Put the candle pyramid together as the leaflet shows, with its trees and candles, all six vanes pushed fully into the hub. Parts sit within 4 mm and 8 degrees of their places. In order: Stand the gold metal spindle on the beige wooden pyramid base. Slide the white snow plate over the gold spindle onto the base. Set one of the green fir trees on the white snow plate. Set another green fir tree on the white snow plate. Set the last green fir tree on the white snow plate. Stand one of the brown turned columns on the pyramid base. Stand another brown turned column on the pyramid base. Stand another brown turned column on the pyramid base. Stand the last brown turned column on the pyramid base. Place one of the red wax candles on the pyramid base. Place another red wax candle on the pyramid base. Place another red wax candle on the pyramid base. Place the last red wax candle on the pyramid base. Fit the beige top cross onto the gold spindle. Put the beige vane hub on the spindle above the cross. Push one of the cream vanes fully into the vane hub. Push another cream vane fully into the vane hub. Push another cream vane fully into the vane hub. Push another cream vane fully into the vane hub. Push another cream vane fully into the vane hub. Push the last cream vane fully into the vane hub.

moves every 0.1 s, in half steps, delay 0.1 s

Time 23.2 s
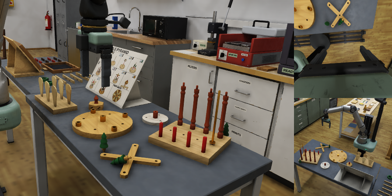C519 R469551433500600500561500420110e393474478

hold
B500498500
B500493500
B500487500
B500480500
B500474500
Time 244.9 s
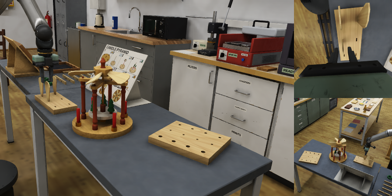C519 R383596577500600500577500564031e328485627

R500540498
R502530500
R500516502
R500506500
hold
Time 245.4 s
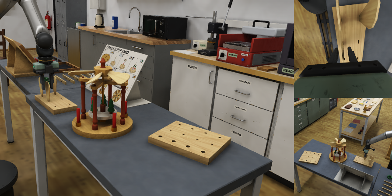C519 R383603577500600500577500564031e332488626

hold
R500498500500500500470
hold
hold
hold
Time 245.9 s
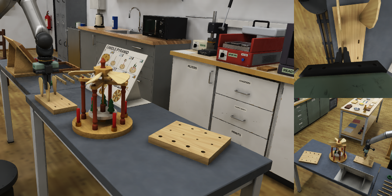C519 R383603577500600500577500564004e332488626

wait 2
R500482500
R500464500
R502452502498494494500
R506452500497488486500
R512454499497484478500
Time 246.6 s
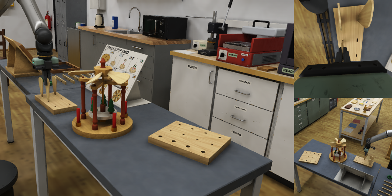C519 R384595577504600499575498566004e325483627

R516458499498482472500
R520460499498482468500
R522460495500484466500
R530462496502486466500
R534462494506490464500
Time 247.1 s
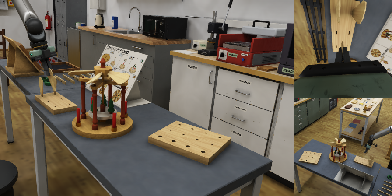C519 R389583576531595501560479577004e312473619

R540464492508494464500
R541464488508498464500
R545468483508502464500
R545472480510506463500
R547478479510510465500
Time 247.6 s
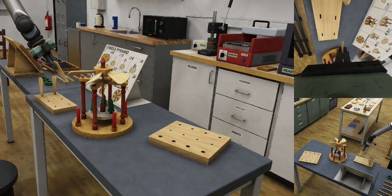C519 R399575573558581507548458577004e307471611

R547480477510514467500
R545480476508518467500
R543482474508520467500
R541486474508522469500
R539488472506524472500
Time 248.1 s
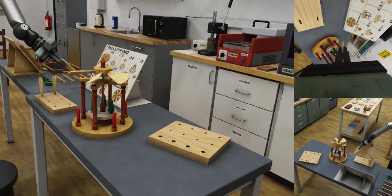C519 R412569566583556502542436565004e312474605

R535490472504526472500
R533490472504528472500
R532490470505530474500
R531490472503530476500
R529492472501530476500
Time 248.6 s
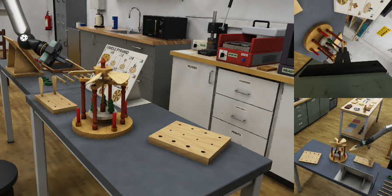C519 R422566558592534482538423551004e321480608

R527492473501530476500
R525494473501530478500
R523494475501532478500
R523494475499532478500
R523496475497532480500
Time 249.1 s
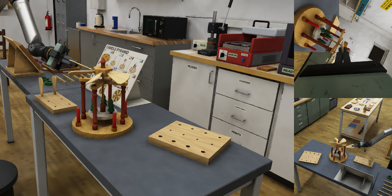C519 R429564551589515456534415540004e332488616

R526496471497530482500e539542524
R528496470497526484500e535540514
R527498474499516490500
R521500481500508496500
hold
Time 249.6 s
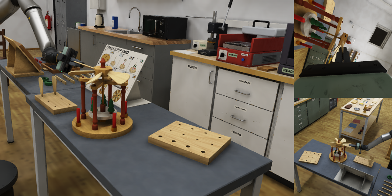C519 R436563544578503438531412535004e340497620

R504500498
R500500500
hold
R500500500
hold
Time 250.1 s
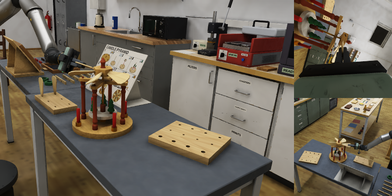C519 R436563543578503437531412535004e341498620

hold
R502500496500498500500
R502500494
R504500492
R506500494
R508500494
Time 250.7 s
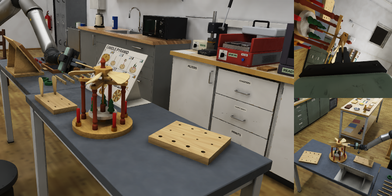C519 R437563542578503438531412535004e341498619

R510500491
R511500489
R513502489
R513502489
R511500489
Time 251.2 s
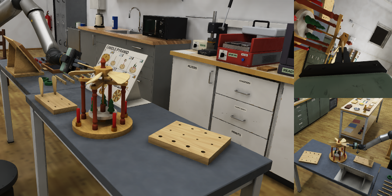C519 R441564539578502438531412535004e343501617

R508500494
hold
hold
R498500496500492500500
R493500490500484500500
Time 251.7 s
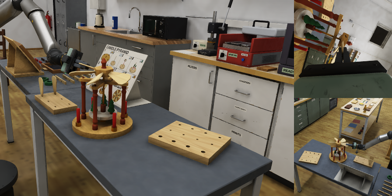C519 R442563538580502440530412536004e343501616

R489500481500476500500
R489500479500470502500
R489500475500466502500
R488500473500462500500
R490500470500460500500
